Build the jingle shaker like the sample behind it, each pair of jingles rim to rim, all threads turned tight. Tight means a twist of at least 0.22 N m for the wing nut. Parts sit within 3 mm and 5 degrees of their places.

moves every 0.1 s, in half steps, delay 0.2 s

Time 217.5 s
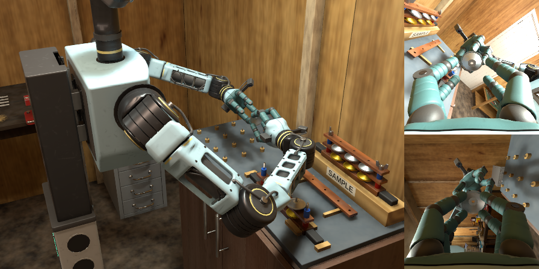C529 R543656556459500591500600500020t519485631i519521631m481520631r481485631e525653441 L538657569541500409444421475043t519530631i519470631m481470631r481529631e442635627

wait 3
R499500498 L497498497
hold
hold
R499498498
hold
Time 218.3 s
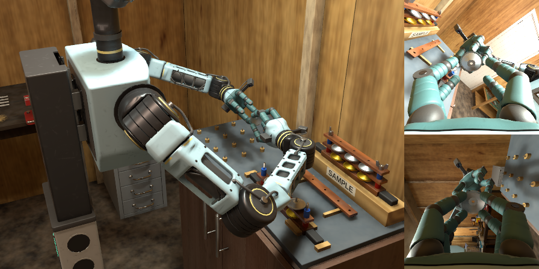C529 R543657556459500591500600500020t519485631i519521631m481520631r481485631e525653441 L538657569541500409444421475043t519530631i519470631m481470631r481529631e442635627

hold
L503498488
L509500475
L514500464
L515500460
L511500468
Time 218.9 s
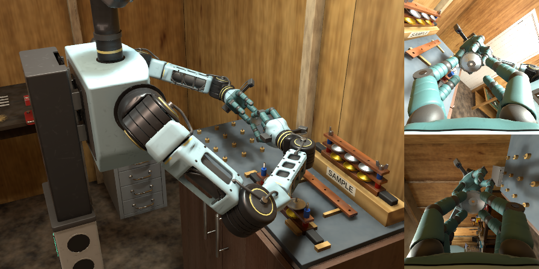C529 R543657556459500591500600500020t519485631i519521631m481520631r481485631e525653441 L539657567541500409444421475043t519530631i519470631m481470631r481529631e443636626

L506500477
L503500488
hold
L499498498
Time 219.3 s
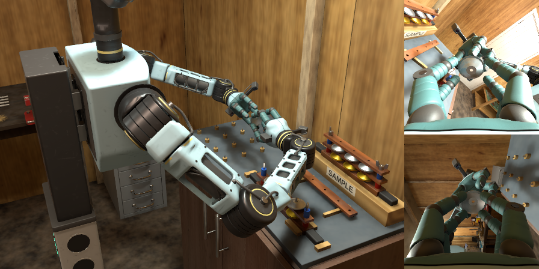C529 R544657555459500591500600500020t519485631i519521631m481520631r481485631e525653441 L541657562541500409444421475043t519530631i519470631m481470631r481529631e445637626

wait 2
Lt500495500i500505500m500505500r500495500
hold
Lt500495500i500505500m500505500r500495500
Lt500495500i500506500m500506500r500494500
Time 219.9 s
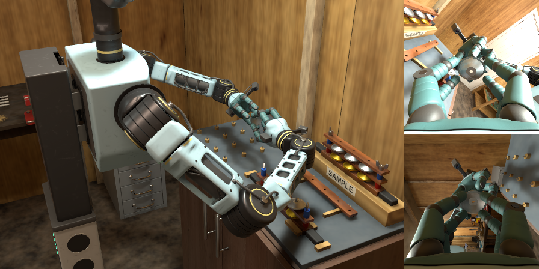C529 R543657556459500591500600500020t519485631i519521631m481520631r481485631e525653441 L541657561541500409444421475037t519527631i519473631m481473631r481527631e445637625

Lt500495500i500506500m500506500r500494500
Lt500495500i500501500m500506500r500494500
Lt500498500i500504499m500504499r500496499
Lt500496498i500509497m500508497r500492497
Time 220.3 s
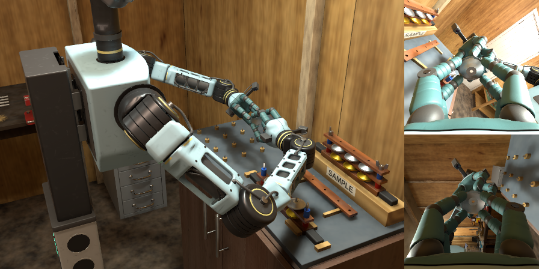C529 R544657555459500591500600500020t519485631i519521631m481520631r481485631e525653441 L541657561541500409444421474028t519521631i519477632m481479632r481522632e445637625

hold
Lt500494498i500511497m500509497r500490497
Lt500494499i500510498m500509498r500491498
Li500511497m500510497r500490497
Lt500493498i500512496m500511496r500489496
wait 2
Rt499507497i500488496m500487496r500511496
Rt499498499i500496498m500496498r500501498
Rt499489500i500506500m500506500r500489500
Rt499485500i500509500m500510500r500486500
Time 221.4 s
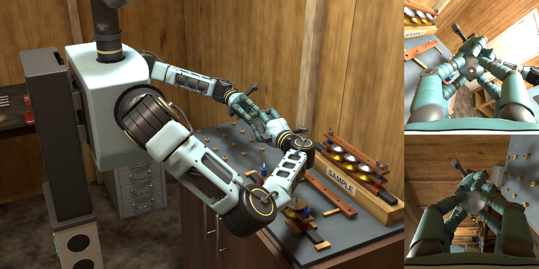C529 R544657555459500591500600500020t519485631i519521631m481520631r481485631e525653440 L541657561541500409444421475020t519518630i519482630m481482630r481518630e445637625

Rt500485501i500511501m500512501r500484501
Rt500493500m500508500r500491500
Rt500498500i500503500m500503500r500497500
hold
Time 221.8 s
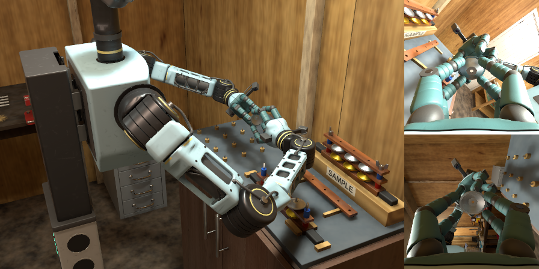C529 R543657556459500591500600500043t518470631i519529631m481529631r481471631e525653441 L541657561541500409444421475020t519518630i519482630m481482630r481518630e445637625

R502500492i500499500
R505500483
R513500466
R522498446
R535498422496508507500
